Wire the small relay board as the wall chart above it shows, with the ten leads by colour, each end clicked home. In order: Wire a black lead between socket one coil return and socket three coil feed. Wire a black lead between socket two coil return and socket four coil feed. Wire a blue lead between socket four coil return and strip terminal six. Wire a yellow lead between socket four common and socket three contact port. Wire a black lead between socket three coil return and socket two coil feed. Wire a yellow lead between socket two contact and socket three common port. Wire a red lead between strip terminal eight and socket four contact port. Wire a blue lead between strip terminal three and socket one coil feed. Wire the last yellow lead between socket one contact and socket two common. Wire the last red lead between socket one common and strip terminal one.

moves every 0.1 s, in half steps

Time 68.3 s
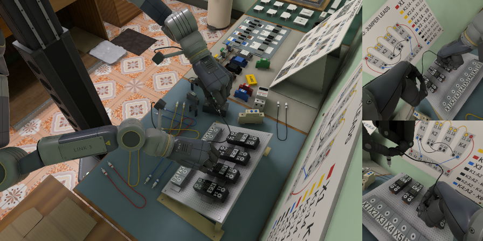C554 R515657331546588509585459467000t517538607i519551608m507544570r490540562l479539556e393625314 L521634359521596479451528582000t518461606i519450608m507455563r490457556l478458551e494634458

R494484506t501506497m500500497r500500497e501490492
R493480508t501507496i502493495m500500497r500501497l500500498
R491480507t502509495i502492494m500500497l500500498
R493482508t502510494i502491493m500500497r500501497l500500498
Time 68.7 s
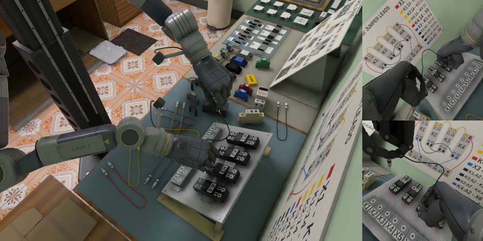C554 R515655331546589509585459467000t517538608i519551609m507544566r490541559l479540553e393624313 L522634359521596479451528582000t518461606i519450608m507455563r490457556l478458551e494634458

Rt502511493i502489492m500500497l500501498
R495484507t502511493m500500497r500501498
Ri502489492m500501498
Rt502512493r500501499l500501499
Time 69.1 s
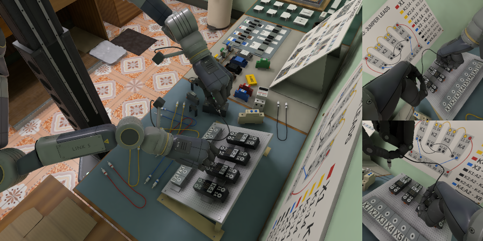C554 R515655331546589509585459467000t517538608i520550609m507545563r490542557l479541552e393624313 L522634359521596479451528582000t518461606i519450608m507455563r490457556l478458551e493634458

Rr499501499
R498492506
R499498504
R499496504t501507494i501495494m500500502r500499502l500499501
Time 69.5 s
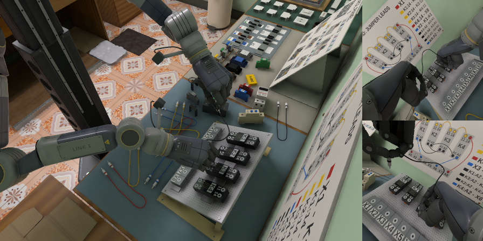C554 R515656331546588509585459467000t517539608i519551609m507545563r489543556l478542551e393625313 L521634359521596479451529582000t518461606i519450608m507455563r490457556l478458551e493634458

Rt501498497i500505497m500499503r500499504l501499503
Rt501491498i499513498m499499509r501498509l501497506
Rt501490499i498514499m499499506l501498507
R497498501t500491501
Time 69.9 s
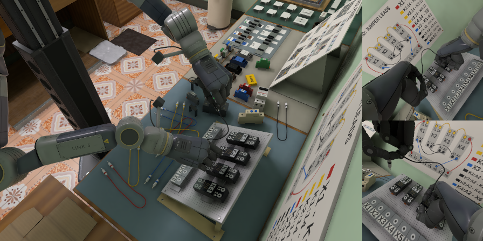C554 R515655331546588509585459467008t518531606i518563607m506544571r490540564l479539558e393624313 L521634359521596479451529582000t518461606i519450608m507455563r490457556l478458551e493634458

Rt500497501i499504501m500500502
Rm500500502r500500501
Ri500499501m500500502
R497502501i500499500m500500502
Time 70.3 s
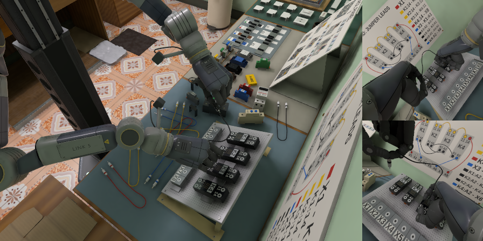C554 R515655331546588509585459467010t518529607i517565608m506544572r491540566l479539559e393624313 L521634359521596479451529582000t518461606i519450608m507455563r490457556l478458551e493634458

R498506499m500500502
hold
hold
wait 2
R497502501
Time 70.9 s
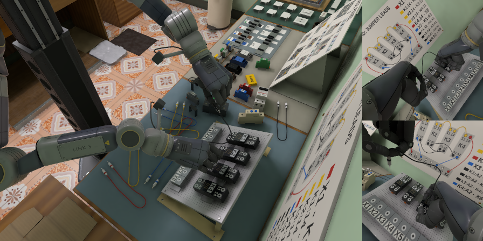C554 R515656331546588509585459467010t518529607i517565608m506544574r491540566l479539559e393625313 L521634359521596479451529582000t518461606i519450608m507455563r490457556l478458551e494634458

R497506501t500504500i501496500
Rt500505500i501495500
Ri501495500
Ri500495500
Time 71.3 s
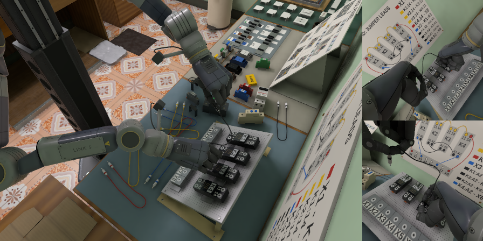C554 R515657331546588509585459467004t518533607i518561608m506544574r491540566l479539559e393625313 L521634359521596479451529582000t518461606i519450608m507455563r490457556l478458551e494634458

Ri500495500
Rt500501500i500495500
Rt500502500i501495500
Rt500503500i501495500
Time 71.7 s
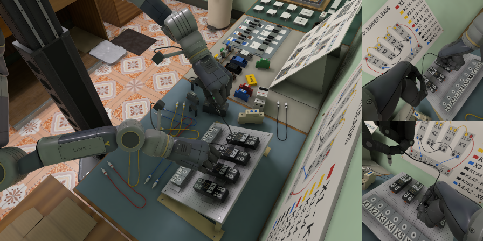C554 R515657331546588509585459467000t518535607i519556608m506544574r491540566l479539559e393625313 L521634359521596479451529582000t518461606i519450608m507455563r490457556l478458551e494634458

Rt500503499i501495499
Rt500503499i500497499
Rt500503499i500500499
Rt500504500
Rt500504500
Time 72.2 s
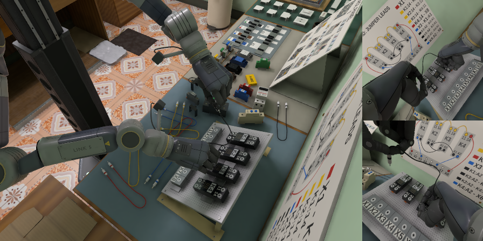C554 R515657331546588509585459467000t518539606i519554608m506544574r491540566l479539559e393625313 L521634359521596479451529582000t518461606i519450608m507455563r490457556l478458551e494634458

Rt500504500
Rt500501499i500497499
R499498502t501503497i501495497m500500497r499500498l500501498
R497492503r500500497l501500497
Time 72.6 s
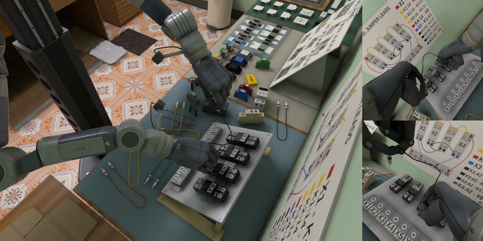C554 R515657331546588509585459467000t518540606i519554608m506544574r490540565l479539559e393625314 L521634359521596479451529582000t518461606i519450608m507455563r490457556l478458551e494634458

R494486506i501495497m500500497
R491482507t500504497m500500497r500500497l501501497
R490478509t500505497i501494496m500500497r500500497l500500498
R491482507t500506497i501493496m500500497l500500498
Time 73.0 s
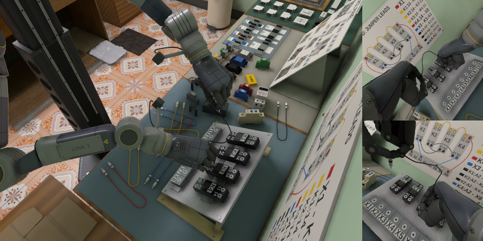C554 R514656331546588509585459467000t517540606i519553609m506544569r490540561l479540555e392625313 L522634359521596479451528582000t518461606i519450608m507455563r490457556l478458551e494634458

Rt501507496i501492495m500500497r500500497l500500498
Rt501508496m500500497l500501498
Rt501509495i502491494m500500497r500501497
Ri502490493m500500497l500501499
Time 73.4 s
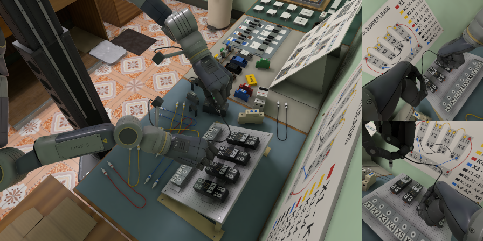C554 R514655332546588509585459467000t517541607i519553609m506544565r490541558l479540553e392625313 L522634359521596479451528582000t518461606i519450608m507455563r490457556l478458551e493634458

R499494504t502510494l500501499
R499498502m500501498r499501499
Rt501505496i500494495m500500502r499500501l500500501
Rt500495499i498504498m500500506r500499502l501499504
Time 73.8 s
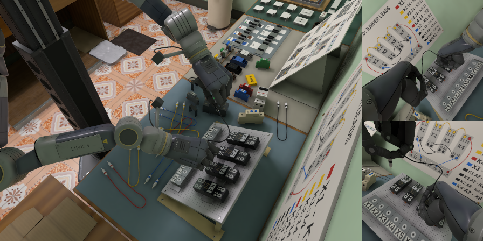C554 R514655331546588509585459467000t518541606i520553609m506544565r490541558l478541552e392625313 L521634359521596479451529582000t518461606i519450608m507455563r490457556l478458551e493634458

Rt499489500i497511499m500499509r500499506l501497505
Rt500488501i498512499m500499508l500499506
Rm500500502
Rt500497500i499503500m500500502r500500502
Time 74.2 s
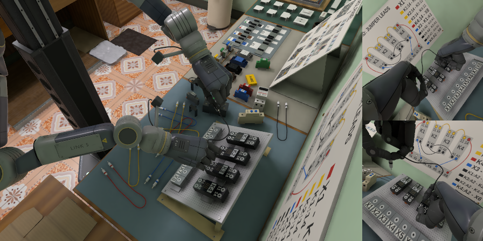C554 R514655332546588509585459467010t517529607i518565607m506543572r490540563l478539559e392625313 L521634359521596479451529582000t518461606i519450608m507455563r490457556l478458551e493634458

Rr500500502
R500502500m500500502r500500502
R503506499r500500502
R505508498
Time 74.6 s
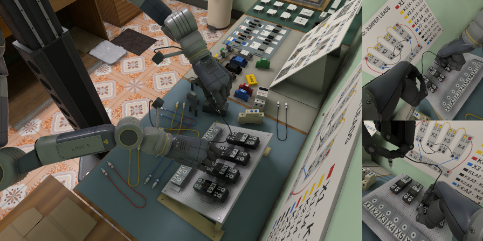C554 R515656331546588509585459467010t517529606i517565608m506543574r490540566l478540559e392625313 L521634359521596479451529582000t518461606i519450608m507455563r490457556l478458551e493634458

R503506499
hold
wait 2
R499500502
R499504502t500504500i500496500
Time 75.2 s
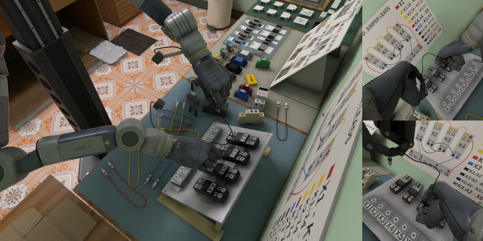C554 R515657331546588509585459467010t517529606i517565608m506543574r490540566l478540559e393626314 L521634359521596479451529582000t518461606i519450608m507455563r490457556l478458551e494634458

Rt500505500i501495500
hold
Ri501495500
Ri500495500
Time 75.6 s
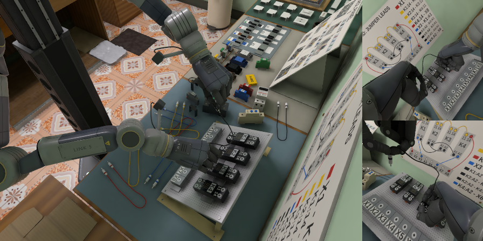C554 R515657331546588509585459467003t518534606i518560608m506543574r490540566l478540559e393626314 L521634359521596479451529582000t518461606i519450608m507455563r490457556l478458551e494634458

Rt500501500i500495500
Rt500502500i500495500
Rt500503500i501495500
Rt500503500i501495500
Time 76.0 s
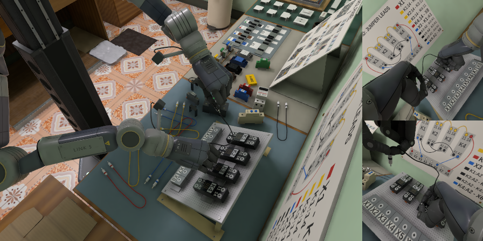C554 R515657331546588509585459467000t518536607i519554608m506543574r490540566l478540559e393626314 L521634359521596479451529582000t518461606i519450608m507455563r490457556l478458551e494634458

Rt500503500i501495499
Rt500503500i501495499
Rt500504500i501495498
Rt500505499i500499499
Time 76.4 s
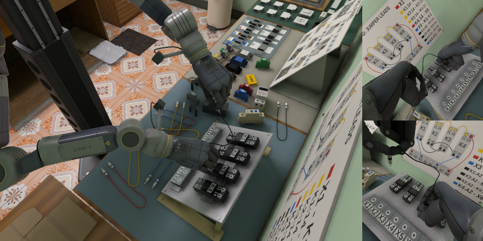C554 R515657331546588509585459467000t518539607i520551609m506543574r490540566l478540559e393626314 L521634359521596479451529582000t518461606i519450608m507455563r490457556l478458551e494634458

Rt500505499
Rt500502498i500497497
R497498501t501504497i501494496m500500497r500500498l501500498
R497492503r500500497
R494486504i501494497m500500497l501500497
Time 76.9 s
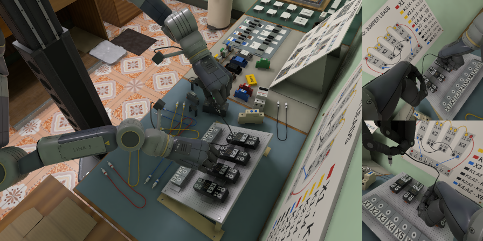C554 R515657331546588509585459467000t518539607i520552608m506544572r490540564l479540558e393626314 L521634359521596479451529582000t518461606i519450608m507455563r490457556l478458551e494634458

R492480505i501493496m500500497r500500497
R491478507t501506496m500500497r500500497l501500498e499488491
R493480508i501492494m500500497l500500498
Rt501508495i501491494m500500497r500500497l500500498
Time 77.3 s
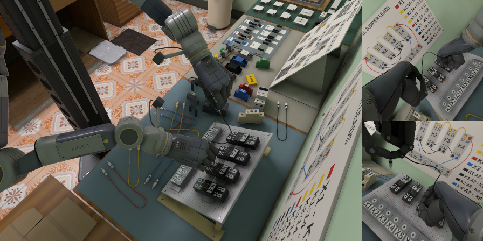C554 R514655331546589509585459467000t517539607i519552609m506544569r490540561l479540555e392625313 L522634359521596479451528582000t518461606i519450608m507455563r490457556l478458551e493634458

Ri502490493m500500497l500500498
Rt502509494m500500497r500501497l500501498
Rt501510494i500490492m500500497
Ri502489492m500501498l500501498
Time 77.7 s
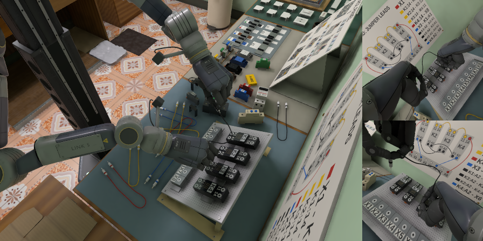C554 R514655332546589509585459467000t517540607i519552609m506544564r490541558l478541553e392625313 L522634359521596479451528582000t518461606i519450608m507455563r490457556l478458551e493634458

R496488505m500501498r500501499
R497492503l500501499
R499496502
R499496504t501505495i501495494m500500502r500500501l500500501
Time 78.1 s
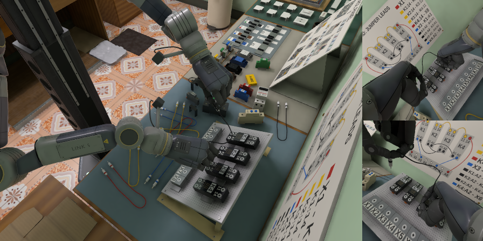C554 R514656331546588509585459467000t517540607i519552609m506545563r490541557l478542551e392625313 L521634359521596479451529582000t518461606i519450608m507455563r490457556l478458551e493634458

R497494503t501496498i500505497m500500504r500499502l501497503
Rt501490500i499512499m500498508r500499506l501497506
Rt501489501i499513499m500499509l501498506
Rl500500505
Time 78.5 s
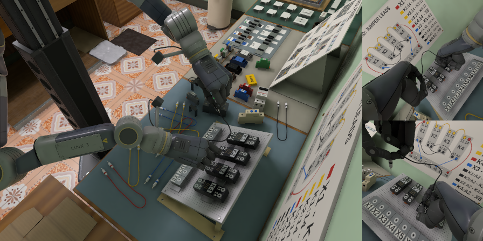C554 R514655332546588509585459467008t518530607i518563607m507543572r490540563l479538557e392625313 L521634359521596479451529582000t518461606i519450608m507455563r490457556l478458551e493634458

Rt500497500i499503500r500500502
Rr500500502
R500500500m500500501
R501504498r500500502
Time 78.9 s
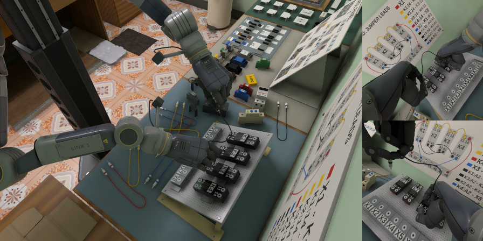C554 R514655331546588509585459467010t518529607i518565608m507543574r490540565l479539559e392625313 L521634359521596479451529582000t518461606i519450608m507455563r490457556l478458551e493634458

R503506497
R503506499
hold
hold
hold
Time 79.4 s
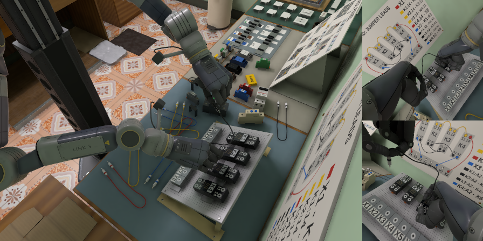C554 R515656331546588509585459467010t518529606i518565608m507543574r491540566l479539559e393625313 L521634359521596479451529582000t518461606i519450608m507455563r490457556l478458551e493634458

R497502501
R497506503t500504500i501496500
Rt500505500i501495500
R497500501
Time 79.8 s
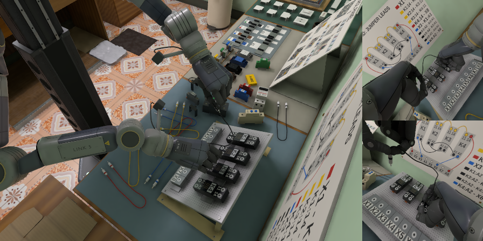C554 R515657331546588509585459467005t518532607i518561608m507543574r491540566l479539559e393625314 L521634359521596479451529582000t518461606i519450608m507455563r490457556l478458551e493634458

Ri500495500
Ri500495500
Rt499501500i500495500
Rt500502500i501495500
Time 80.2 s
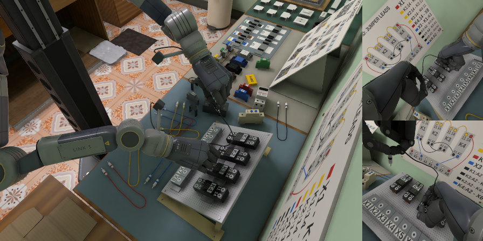C554 R515657331546588509585459467000t517534607i519556608m507543574r491540566l479539559e393625314 L521634359521596479451529582000t518461606i519450608m507455563r490457556l478458551e493634458

Rt500503500i501495500
Rt500504500i501495500
Ri500495499
Rt500503500i501495499
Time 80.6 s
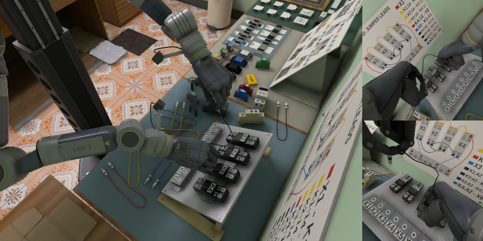C554 R515657331546588509585459467000t518538607i519552609m507543574r491540566l479539559e393625314 L521634359521596479451529582000t518461606i519450608m507455563r490457556l478458551e493634458

Rt500504500i501495498
Rt500505499i500499499
Rt500505499
Rt500502498i500497498
Rt500504497i501494496m500500498r500500498l500500499
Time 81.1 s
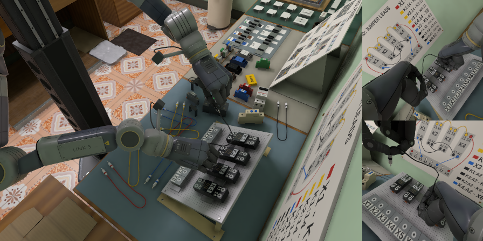C554 R515657331546588509585459467000t517540607i519553609m507543574r491540566l479539559e393625314 L521634359521596479451529582000t518461606i519450608m507455563r490457556l478458551e493634458

R497492503t501504497m500500497r500500497l501500497
R494486504m500500497
R492480505t501505497i502493496m500500497r500500497
R491478507t501506496m500500497r499500497l501500497
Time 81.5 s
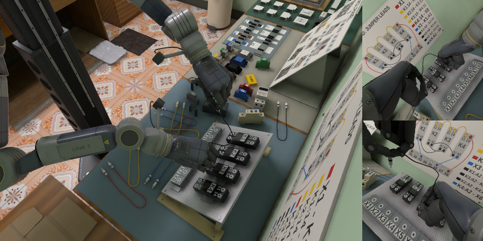C554 R514656331546588509585459467000t517539607i519553609m507544571r491540563l479539557e392625313 L522634359520596479451528582000t518461606i519450608m507455563r490457556l478458551e493634458

R491480507t501507495i501491494m500500497
Rt501508495m500500497r500500497
Rt501509495i498491494m500500497r500501497l500501498
Rt502509495m500500497
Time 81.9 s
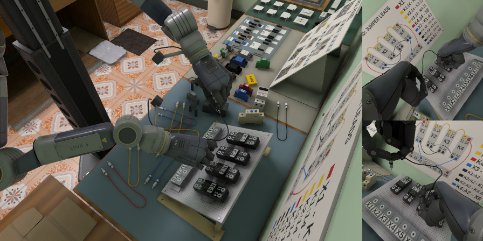C554 R514654332546588509585459467000t516541606i523548607m507544567r490540559l479539554e392625313 L521634359521596479451529582000t518461606i519450608m507455563r490457556l478458551e493634458

Ri498493496m500500497
Rt504510494i500491493m500500497r500501498l500501499
Rt504510494m500501498l500501499
Rl500501499
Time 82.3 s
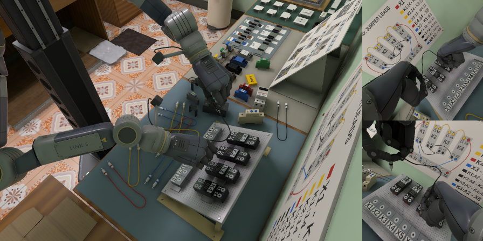C554 R514654332546588509585459467000t515541606i520549608m507544564r490542557l479541552e392625313 L521634359521596479451529582000t518461606i519450608m507455563r490457556l478458551e493634458

Rm500501499r499501499l500501499
R497500501
R500504500i502491493
Rt504505496i501496495m500500502r500500502l500499501
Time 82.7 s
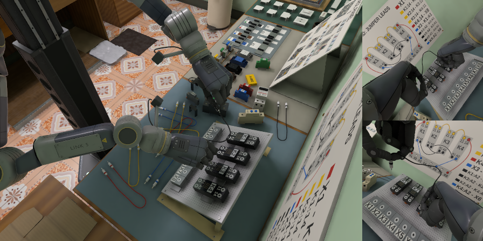C554 R514655332546588509585459467000t514541606i520549608m507545563r490542556l478542551e392625313 L521634359521596479451529582000t518461606i519450608m507455563r490457556l478458551e493634458

R497500501t503496499i499507499m500500504r500499506l501497503
Rt503490500i498513500m500498508r500499505l501498507
Rt503488502i498515501m499499509r500497505
Rr500498504l500500504
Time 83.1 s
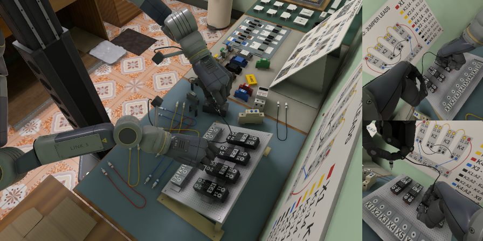C554 R514655332546588509585459467006t517532606i518562607m506543572r490540563l479539558e392625313 L521634359521596479451529582000t518461606i519450608m507455563r490457556l478458551e493634458

Rt500496501i499504501l500500502
Rm500500502
R496498499r500501501l500500501 L500500500
R489490490r500501501 L505512498496498505500
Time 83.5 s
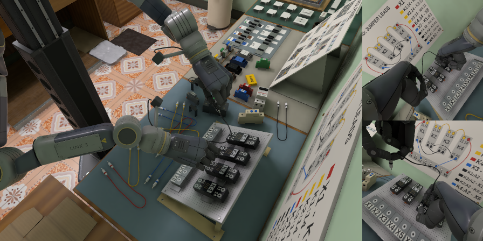C554 R513654331546588509585459467009t517530607i517565608m506543574r490539565l478539559e392625313 L522634359520596479450529582000t518461606i519450608m507455563r490457556l478458551e493634458

R480480480 L510524495492496510500
R468472482498502499500e474484484 L516536491486496516500e480516510
R460470488496506499500i500500499e467494492 L519544488482494519500e477518511
R445478493494510498500 L521548489482494521500
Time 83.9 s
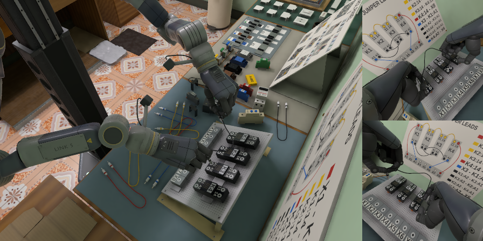C554 R506649327547588506584457465009t517529607i517565608m506543574r490540566l478539559e386623311 L525643356509595470444530577000t518461606i519450608m507455563r490457556l478458551e489637460

R432492494493514495500 L520544490485494518500
R436514490493516495500 L516538491489496513500
R450536484494514498500 L512532491
R465538485496510499500 L512530491
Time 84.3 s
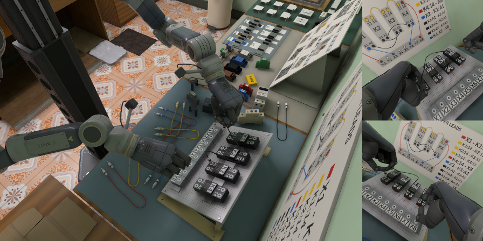C554 R494653324550587497578453459010t517529607i518565608m506543574r490540566l478539559e372632320 L529651354502593463439530573000t518461606i519450608m507455563r490457556l478458551e485640460

R476528489496506499500 L509526493500500500500
R489514496 L504516495
R496506501
hold
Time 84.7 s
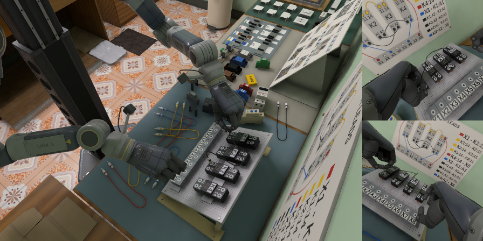C554 R492656323550586495577452458010t517529607i518565608m506543574r490540566l478539559e368635325 L530654353502593463439530574000t518461606i519450608m507455563r490457556l478458551e485640460

hold
hold
L504500501
R497498501 L508502503
L506506500
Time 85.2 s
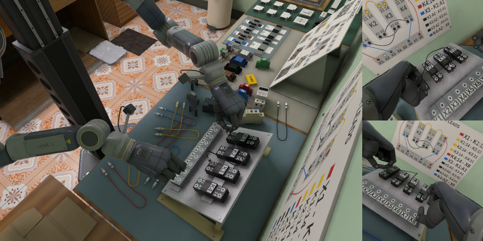C554 R492656323550586495577453458010t517529607i518565608m506543574r490540566l478539559e368635325 L531655353502593463439530574000t518461606i519450608m507455563r490457556l478458551e485640460

L504506499
L502506501
L502508501
L500510500
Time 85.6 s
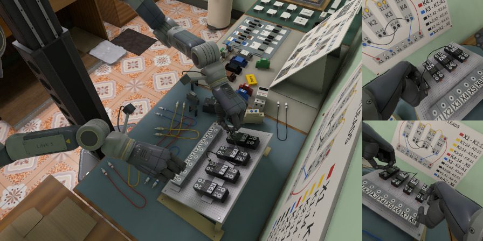C554 R492656323550586495577453458010t517529607i518565608m506543574r490540566l478539559e368635325 L531656353502593463439531573000t518461606i519450607m507455563r490457556l478458551e485640460

L500508500
hold
hold
hold
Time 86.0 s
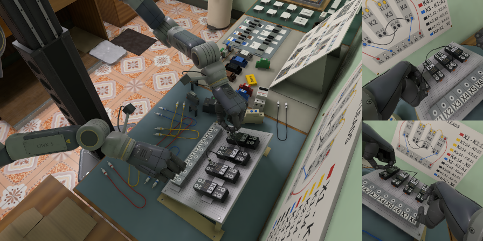C554 R492656323550586495577453458010t517529607i518565608m506543574r490540566l478539559e368635325 L532656353502593463439531573000t518461606i519450607m507455563r490457556l478458551e485640460

hold
hold
hold
hold
